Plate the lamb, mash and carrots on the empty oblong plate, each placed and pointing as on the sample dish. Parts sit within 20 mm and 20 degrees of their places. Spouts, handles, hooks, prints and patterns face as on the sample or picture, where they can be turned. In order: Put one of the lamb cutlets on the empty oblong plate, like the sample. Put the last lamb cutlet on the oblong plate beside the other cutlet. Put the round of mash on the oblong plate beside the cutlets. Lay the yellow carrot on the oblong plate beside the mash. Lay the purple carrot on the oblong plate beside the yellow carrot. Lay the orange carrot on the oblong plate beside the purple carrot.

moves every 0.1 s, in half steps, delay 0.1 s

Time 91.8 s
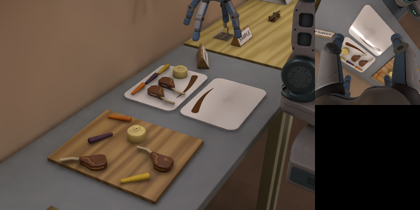C532 R543626570500600500440500420160t500407658i593500658m500593658r407500658e604582538

hold
B500500504
B502500513
B504500526
B505500539
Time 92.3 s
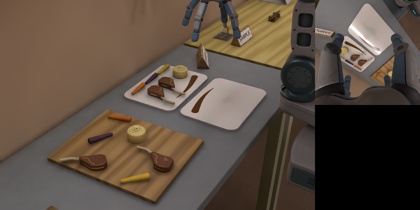C532 R541626568500600500442500418160t500407658i593500658m500593658r407500658e604582538

R499500497 B506500550
B507500559
R499500497 B508501566
B509501571
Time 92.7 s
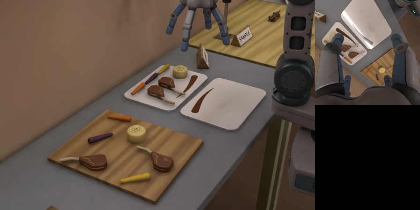C532 R528626551500600500456500410160t500407658i593500658m500593658r407500658e596581532

B510501574
B510501575
B510501574
B509501570
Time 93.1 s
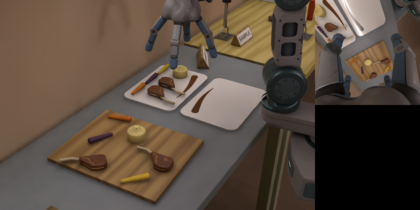C532 R515626524500600500478500403160t500407658i593500658m500593658r407500658e585582522

B508501564
B507501557
B506500547
B505500536
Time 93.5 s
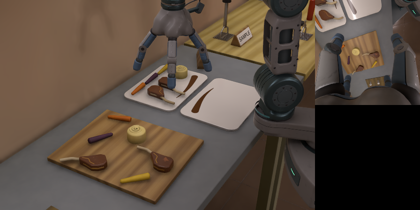C532 R509626500500600500497500400160t500407658i593500658m500593658r407500658e578582510

R499500502 B503500524
B501500511
R501500504
hold
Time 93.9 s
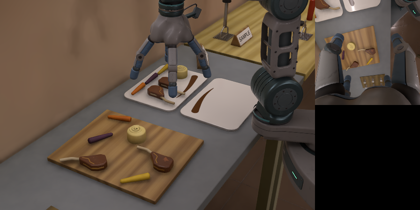C532 R508626492500600500503500400160t500407658i593500658m500593658r407500658e576582505

hold
hold
R489512496500506500500t500508500i492500500m500492500r508500500
R473526492500516500500t500512500i488500500m500488500r512500500
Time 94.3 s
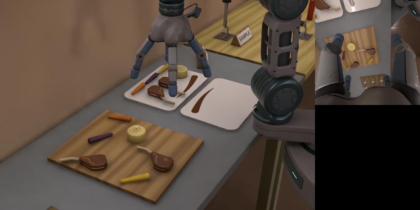C532 R508627493500600500502500400160t500407658i593500658m500593658r407500658e576581506

R454544485500526500500t500511500i489500500m500489500r511500500
R441558481500534500500t500511499i490500499m500490499r510500499
R433568481500538500500t500511500i489500500m500489500r511500500
R428572477500538500500t500511500i489500500m500489500r511500500
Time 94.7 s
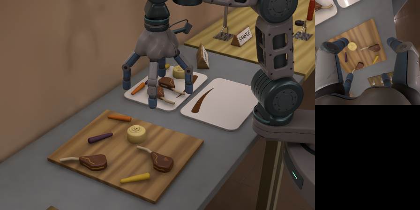C532 R498637490501600500482500402137t500423658i579500658m500579658r421500658e569582503

R426574476499540502500t500512500i489500500m500489500r511500500
R424574476499540502500t500511500i489500500m500489500r511500500
R423574478499540502500t500511500i489500500m500489500r511500500
R424574476501540503500t500512500i489500500m500489500r511500500
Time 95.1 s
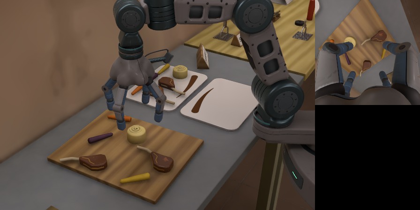C532 R482652485501600500455501411110t500437658i566500658m500566658r434500658e555587498

R424574476501540503500t500512500i489500500m500489500r511500500
R426570476499538502500t500512500i489500500m500489500r511500500
R431564478499538502500t500505500i488500500m500488500r512500500
R443554482499536502500t500505500i490500500m500490500r506500500
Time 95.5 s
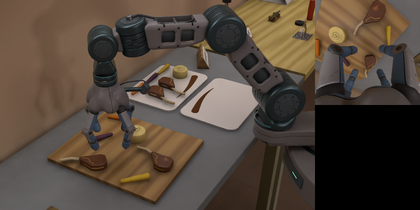C532 R467667480501600500431501427083t500451658i553500658m500553658r447500658e539597492

R458538487499528504500t500503500i494500500m500494500r506500500
R471522491499518504500t500504499i496500499m500496499r505500499
R487510496499510502500t500509498i488500497m500488497r514500497
Rt500501500i499500500m500499500r502500500
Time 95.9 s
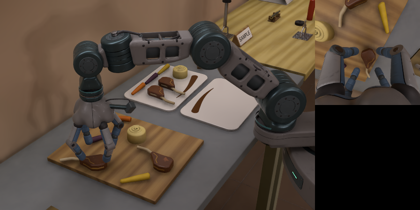C532 R459675477500600500419500441071t500456657i545500657m500545657r455500657e530606489

hold
R499498502t500496501
hold
Rr499500500
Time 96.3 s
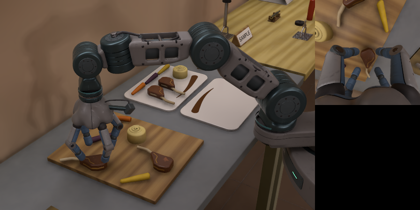C532 R459675477500600500419500442069t500456657i544500658m500544658r456500658e530607489

hold
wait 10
R501512498
R501524498
R501532498
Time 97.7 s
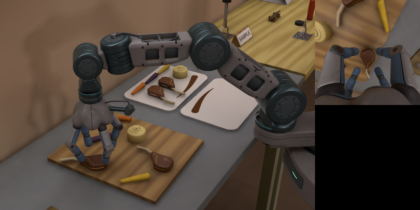C532 R459677477500600500419500442070t500456657i544500658m500544658r456500658e530607489

R500532500
R500528500
R500522500
R500514500
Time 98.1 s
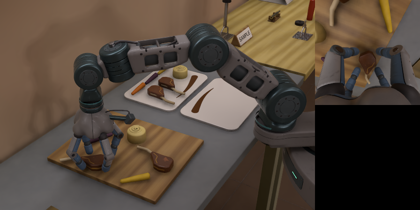C532 R459683477500600500419500442070t500456657i544500658m500544658r456500658e529608489

hold
hold
Rt500505500i495500500m500495500r505500500
hold
Rt500505500i494500500m500494500r505500500
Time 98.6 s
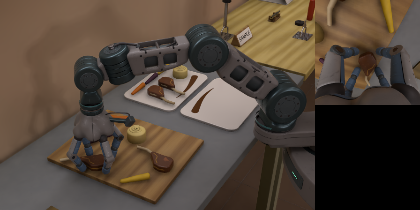C532 R459684477500600500419500442068t500457657i544500658m500544658r456500658e529608489

Rt500505500i494500500m500494500r505500500
Rt500505500i495500500m500494500r505500500
Rt500505500i495500500m500494500r505500500
Rt500500499i495500500m500499500r505500500
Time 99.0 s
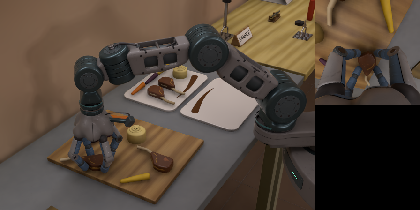C532 R459684477500600500419500442055t500463658i536500658m500537658r463500658e529608489

Rt500499500i495500500r501500500
Rt500503499i497500499m500494498r504500499
Rt500507499i492500497m500489497r509500497
R500496500t500508498i490500496m500488496r511500496
R500480500
R500464500
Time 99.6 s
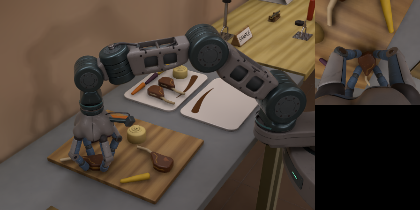C532 R459684477500600500419500442052t500465657i533500657m500535658r465500658e529608489

R500456500
R500456500
R500472500
hold
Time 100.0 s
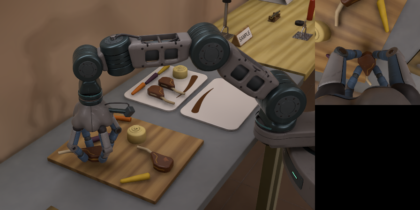C532 R459676477500600500419500442051t500465657i532500657m500535657r465500657e530607489

hold
hold
Ri493500498
R508498507502502501500
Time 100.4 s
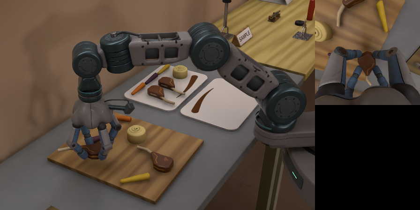C532 R459674477500600500419500442051t500465657i532500657m500535657r465500657e530607489

R520494517502506501500
R538488531500510500500
R556484549500516500500
R570484562500518500500
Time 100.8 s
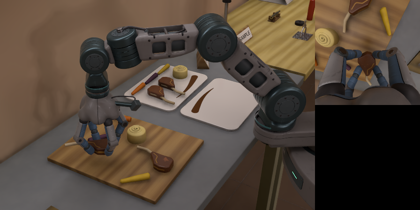C532 R464673481500600500416500446051t500465657i532500657m500535657r465500657e534602490

R581484568500520500500
R584486571501520498500
R586490573501520498500
R586494572501520498500
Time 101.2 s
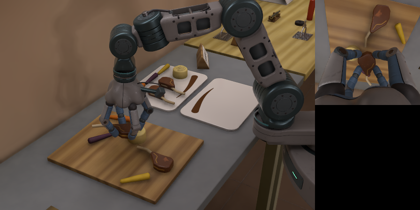C532 R481670496499600500409499459051t500465657i532500657m500535657r465500657e549590498

R586494573499520497500
R586496573499520497500
R586498573501520498500
R584498573501520498500
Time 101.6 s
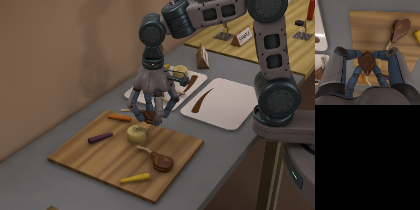C532 R499669511499600500404499473051t500465657i532500657m500535657r465500657e566583505

R584500571501520498500
R586502573501520498500
R586504573501520498500
R584506573501520498500i494501498m499489497r510501497
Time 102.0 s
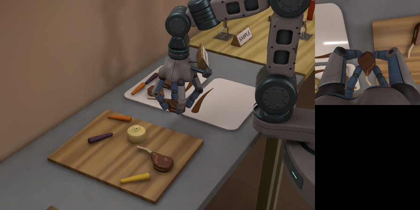C532 R517670527499600500401499487051t500465657i532500657m500535657r465500657e582581509

R584506573501520498500
R584508573501522498500
R584510571501522498500
R584514571501520498500
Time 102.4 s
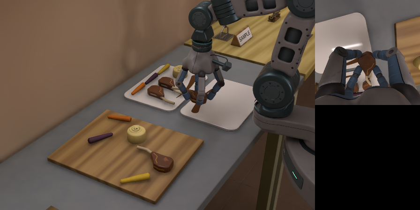C532 R534671542499600500400499503050t500465657i532500657m500535658r465500657e594582510

R583516570501520498500
R576516566501520498500
R566518557501520498500
R551516544501516498500
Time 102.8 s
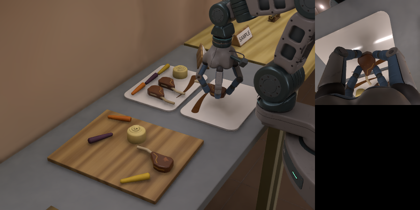C532 R551675556500600500401500517050t500465657i532500657m500535658r465500657e600584510

R535514530500512500500
R520508517
Rt500507498i494501498m499489496r510501497
R502500501503500499500i494501498m499489496r510501497
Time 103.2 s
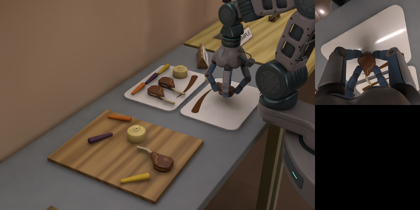C532 R558677562499600500403500524050t500465657i532500657m500535658r465500657e601584512

Ri495501498m499489496r510501497
Ri495501499m499489497r510501497
R498502499i494501499m499489497r510501497
R500510500500504500500i494501499m499489497r510501497
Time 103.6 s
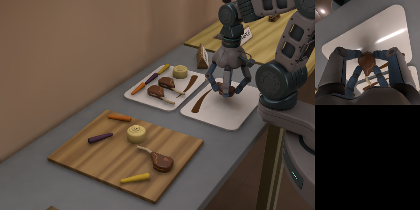C532 R558677562500600501403500524050t500466657i532500657m500535658r465500657e602584512

R503520499500506500500i494501498m499489496r510501497
R503526499i494501498m499489496r510501497
R501526498500502500500i494501498m499489496r510501497e483496507
R498524499i495501498m499489496r510501497e464494495
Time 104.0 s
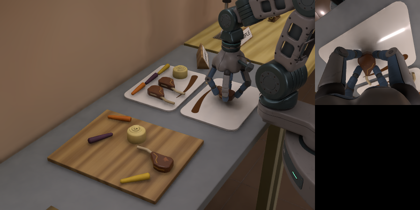C532 R558682562500600501404500527050t500466657i532500657m500535658r465500657e600583513

R500520500i495501498m499489496r510501497e452494485
R500512500i495501498m499489497r510501497e467498485
Ri494501498m499489496r510501497
R502500501500500500500i495501498m499489496r510501497
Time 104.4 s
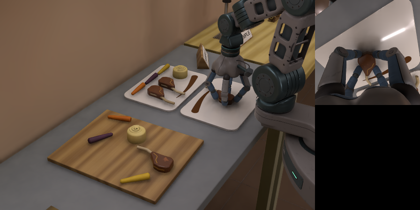C532 R558685562500600500404500527050t500466657i532500657m500535658r465500657e593582511

R500502500i495501498m499489496r510501497
Ri495501499m499489497r510501497
Rt500503499i497501499m499495498r505501498
Rt500499500i500500501m500500501r499500500
Rt500498500i502500500m500502500r498500500
Rt500496500i504500500m500504500r496500500
Rt500492500i511500500m500508500r492500500
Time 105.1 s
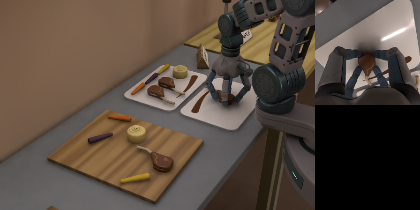C532 R558685562500600500404500527054t500464657i533500658m500537658r463500657e593582511

R500500500
Rt500496500i507500500r496500500
Rm500501500
hold
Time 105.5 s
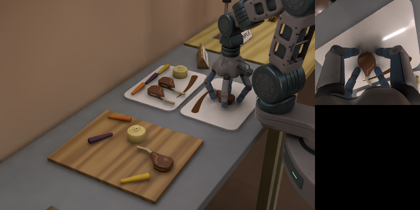C532 R558685562500600500404500527068t500457657i543500658m500543658r456500657e593582511

hold
R499484497
R496466492
R484450472500498500500
R468446450500496500500
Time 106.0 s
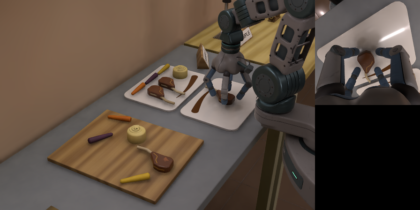C532 R557681560500600500404500527067t500457657i543500657m500543658r456500657e594583509

R452454426500494500500
R444464413498490499500
R440476405498488499500
R438482405500490500500
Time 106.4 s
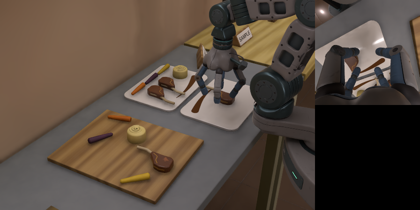C532 R547671545500600501402500522067t500457657i543500657m500543658r456500657e598584499

R439488403500490500500
R439490403497488501500
R440496405497488501500
R438498405497490501500
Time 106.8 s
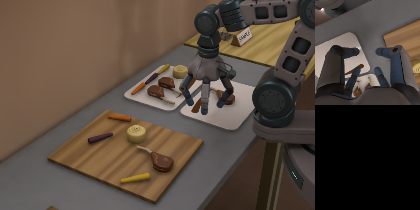C532 R534669524500600501401500514067t500457657i543500657m500543658r456500657e598584495

R439500403499490502500
R439502403500488500500
R438506405500488500500
R438510405497490501500
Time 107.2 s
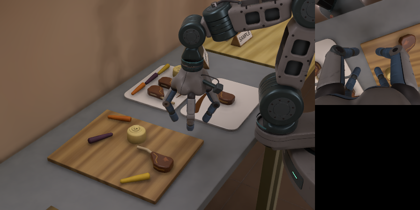C532 R521669503501600501400501506067t500457657i543500657m500543658r456500657e590582493

R440512405497490501500
R442514410499490502500
R448518420499488502500
R458520434497490501500
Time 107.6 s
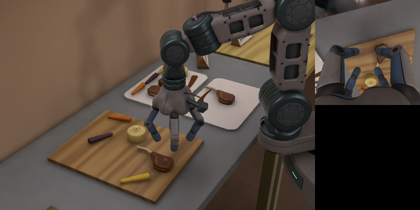C532 R509672484501600501400501499067t500457657i543500657m500543658r456500657e578581488

R470516455497492501500
R479512472
R491506489499498502500
R497502497
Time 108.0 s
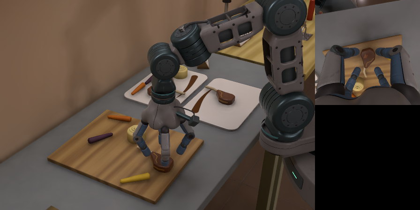C532 R503675475500600500400500494067t500457657i543500657m500543658r456500657e569583484

hold
hold
R501512503
R502524501
R502530501
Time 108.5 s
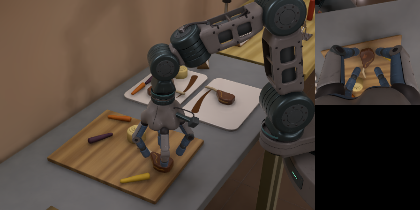C532 R503676475500600500400500494067t500457657i543500657m500543658r456500657e569583484

R500530500
R500528500
R500524500
R502514501
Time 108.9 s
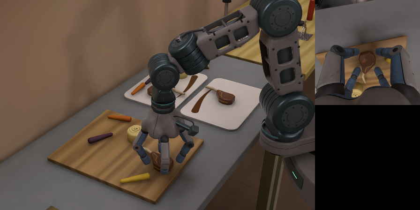C532 R503682475500600500400500494067t500457657i543500657m500543658r456500657e566584484

hold
hold
Rt500505500i495500500m500494499r505500500
hold
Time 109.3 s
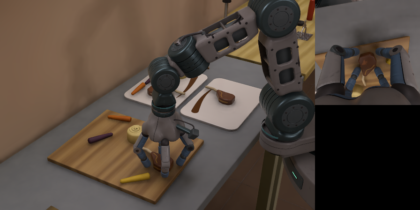C532 R503684475500600500400500494067t500457657i543500657m500543658r457500657e566584484

Ri495500500m500494500r505500500
Rt500504500i495500500m500495500r505500500
Rt500504500i495500500m500496500r505500500
Rt500504500i495500500m500499500r501500500
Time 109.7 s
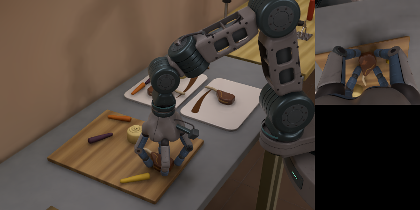C532 R503684475500600500400500494055t500463657i537500657m500537658r462500658e566584484

Rt500501500i498500499m500497499r503500499
Rt500504499i493500498m500492498r508500498
R500496500t500505498i491500497m500489497r511500497
R500480500
R500464500
R498456499
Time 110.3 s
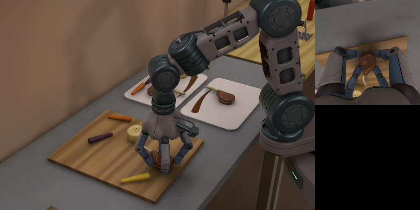C532 R503682475500600500400500494052t500465657i535500657m500535657r464500658e567584484

R500458500
R499472502
hold
hold
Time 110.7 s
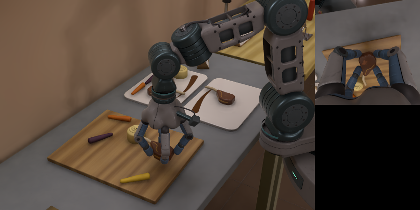C532 R503674475500600500400500494052t500465657i535500657m500535657r464500658e570583484

hold
hold
R508498513
R519498531500502500500
R536496558
